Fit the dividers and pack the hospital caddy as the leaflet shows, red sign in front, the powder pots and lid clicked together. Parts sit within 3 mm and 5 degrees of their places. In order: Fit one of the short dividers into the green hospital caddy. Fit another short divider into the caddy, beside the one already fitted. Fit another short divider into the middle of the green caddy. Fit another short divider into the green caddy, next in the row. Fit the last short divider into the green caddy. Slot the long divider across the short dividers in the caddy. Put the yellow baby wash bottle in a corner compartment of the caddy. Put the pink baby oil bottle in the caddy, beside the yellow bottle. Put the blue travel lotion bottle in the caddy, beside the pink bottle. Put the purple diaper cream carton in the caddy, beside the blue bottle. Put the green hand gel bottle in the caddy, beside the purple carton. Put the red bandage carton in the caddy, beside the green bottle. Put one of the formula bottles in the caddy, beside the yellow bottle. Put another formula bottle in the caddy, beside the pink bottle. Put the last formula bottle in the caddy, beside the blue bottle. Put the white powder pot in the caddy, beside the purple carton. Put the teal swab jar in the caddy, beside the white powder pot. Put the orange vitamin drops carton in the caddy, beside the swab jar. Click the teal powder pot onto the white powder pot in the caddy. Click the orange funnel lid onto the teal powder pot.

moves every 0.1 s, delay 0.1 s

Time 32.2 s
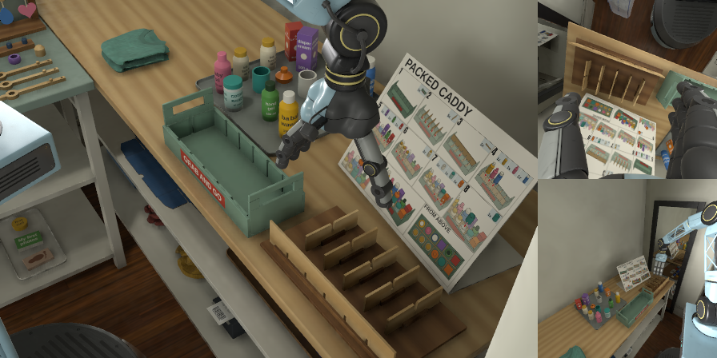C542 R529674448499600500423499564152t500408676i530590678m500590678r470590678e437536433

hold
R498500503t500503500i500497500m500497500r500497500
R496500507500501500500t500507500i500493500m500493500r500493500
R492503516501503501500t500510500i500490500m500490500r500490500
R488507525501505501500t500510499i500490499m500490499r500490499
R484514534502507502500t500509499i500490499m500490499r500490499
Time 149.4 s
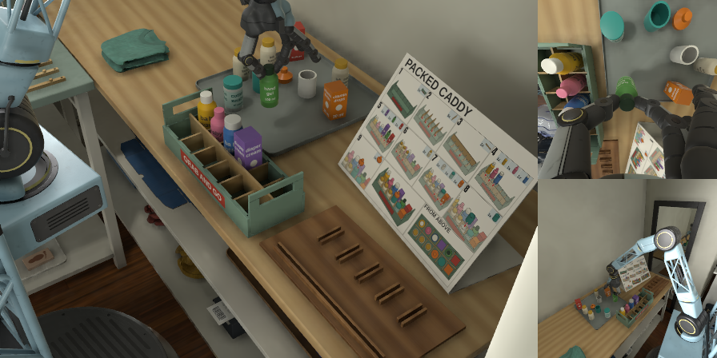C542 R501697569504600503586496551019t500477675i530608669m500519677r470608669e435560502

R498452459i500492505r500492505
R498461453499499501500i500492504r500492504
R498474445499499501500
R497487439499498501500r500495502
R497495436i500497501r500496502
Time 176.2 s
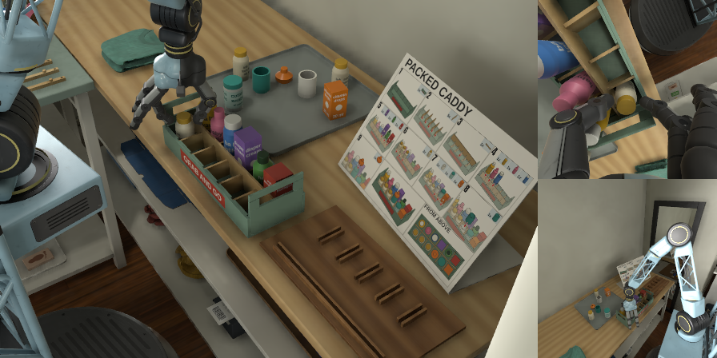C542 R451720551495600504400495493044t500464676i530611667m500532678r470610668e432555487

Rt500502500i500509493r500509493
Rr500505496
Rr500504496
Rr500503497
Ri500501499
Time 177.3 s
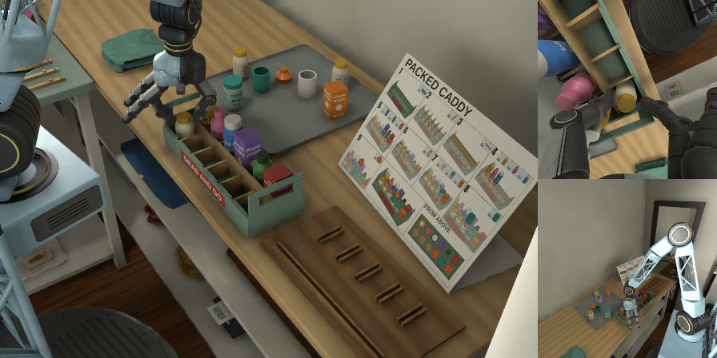C542 R451718551495600504400495493043t500466676i530624657m500533678r470625657e430554486

R520457512499513500500t500498500
R531459519499521500500
R544472529500530500500
R553488535500537501500
R558499538500540501500
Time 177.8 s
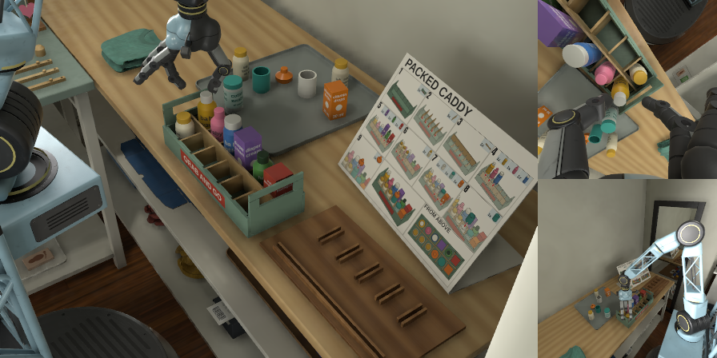C542 R463699558496600505402496520049t500463676i530624657m500535678r470625657e422551483

R559501538499540500500
R558500538499540499500
R558500538499540499500
R559500538500541499500
R559500538500541499500
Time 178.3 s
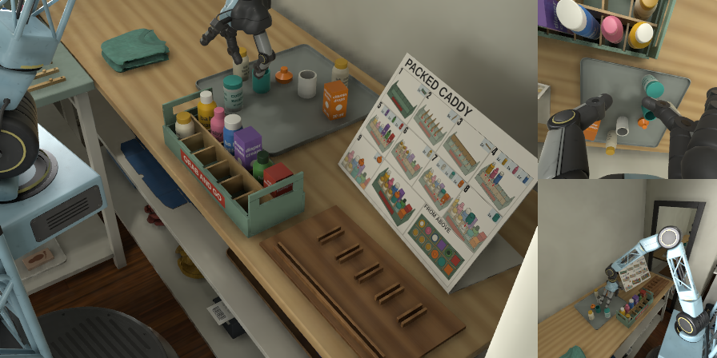C542 R492699577498600504438495578049t500463676i530624657m500535678r470625657e440561497

R559500538500540499500
R559501538500540499500
R559502538500540499500
R558504538500540499500
R557512537500539499500
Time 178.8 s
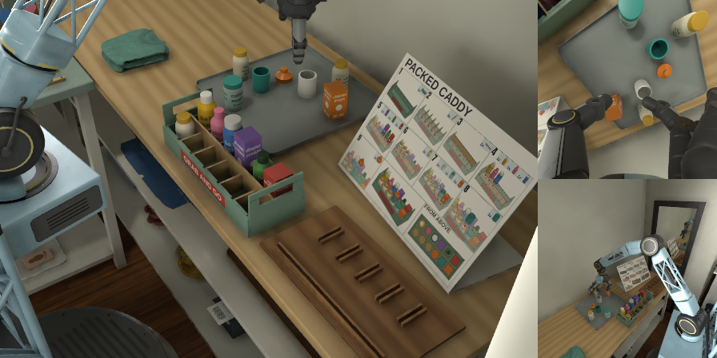C542 R521699595500600503504497600049t500463676i530624657m500535678r470625657e454576516

R553519535501536499500
R545524530501531499500
R536523523501524499500
R522518515501515499500
R511513507501507499500
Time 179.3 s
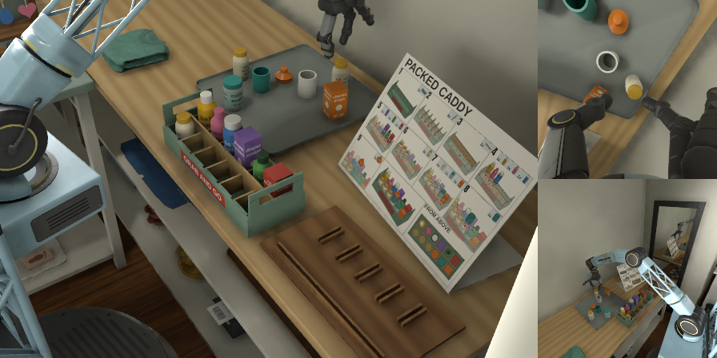C542 R545708611501600502558498581049t500463676i530624657m500535678r470625657e465599535

R503507503501503499500
R501504501
R501502500
hold
hold
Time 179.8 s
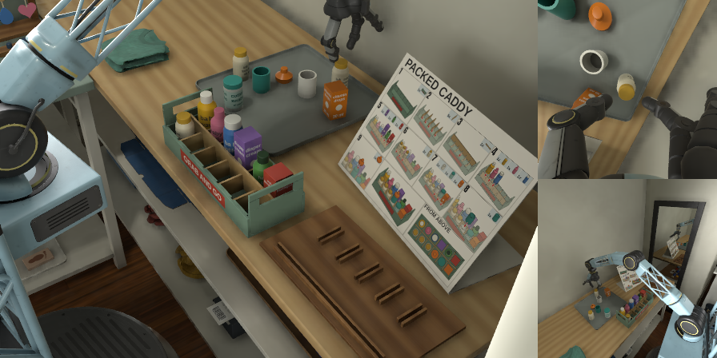C542 R549712613501600502564497577049t500463676i530624657m500535678r470625657e467604537

hold
R499505500
R499511500t500501500m500499500
R499517499t500505500m500496500
R500518500
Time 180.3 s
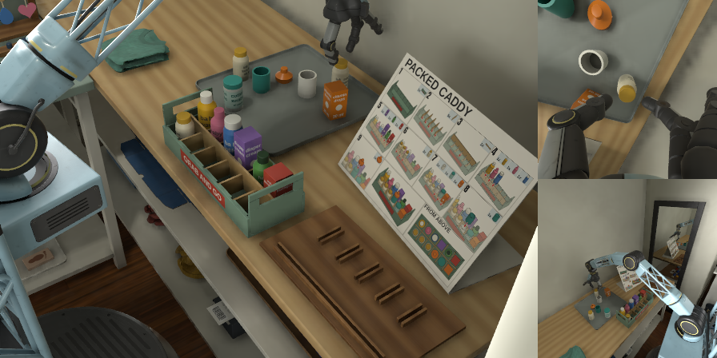C542 R548715613501600502564497577049t500463676i530624657m500535678r470625657e467604537

R500516499t500505500m500496500
R500513500t500505500m500496500
R500508500t500505500m500496500
Rt500505500m500496500
Rt500505500m500496500
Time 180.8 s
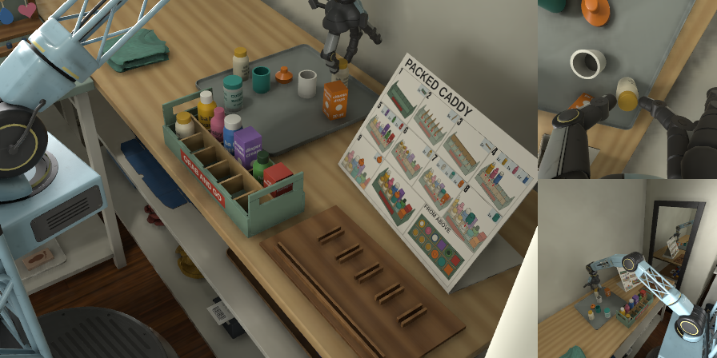C542 R548721613501600502564497577035t500470676i530624657m500529677r470625657e469607538

Rt500504500m500496500
Rt500505500
R499497499t500504499i500499501m500494499r500499501
R499493499t500513495i500494505m500480493r500494505
R498483498500501500500t500521491i500493506m500466485r500493506
R496472497500503500500t500523490i500492506m500464483r500492506
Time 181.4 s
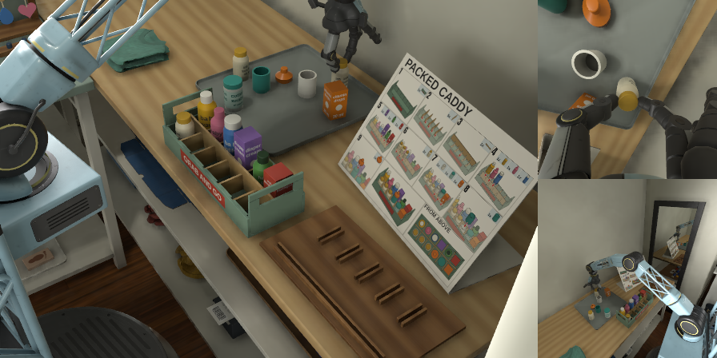C542 R548720613502600503564497577028t500474676i530623658m500526678r470623658e468606538

R493459494500506500500t500524490i500492506m500464483r500492506
R490448492500508500500i500492506r500492506
R485444487500512500500t500523491i500492505r500492505e480465484
R478445482500517501500i500492505r500492505e474460481
R469455474500524501500i500492505r500492505e467456480
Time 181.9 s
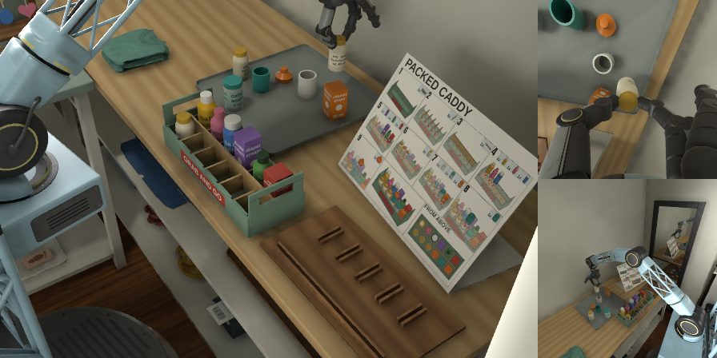C542 R544700609502600503572497569026t500476675i530611667m500525677r470611667e461593533

R461469468500530501500i500492505r500492505e460454480
R455483462500534501500i500492505r500492505e457456479
R452492460500537501500i500492504r500492504e456460480
R450497459499538501500e456464480
R450500458499538501500
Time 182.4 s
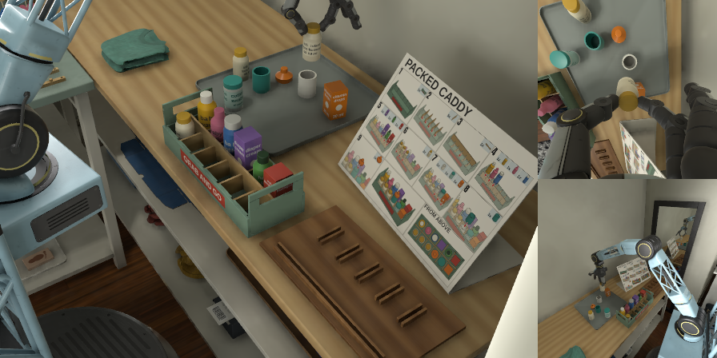C542 R525686593503600502597497523026t500476675i530599674m500525677r470599674e441571522

R450500458500538501500i500497501r500497501
R450500458500539501500
R449499459500539501500
R450500459499538501500
R450500459499538501500
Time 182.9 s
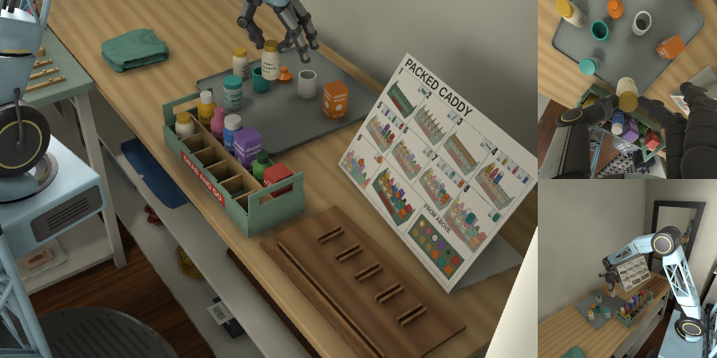C542 R499686573503600500590497457026t500476675i530594676m500525677r470594676e419556511

R450500459500538501500
R450500459500539501500
R450500459500539501500
R453507462499536501500
R459520467499531501500
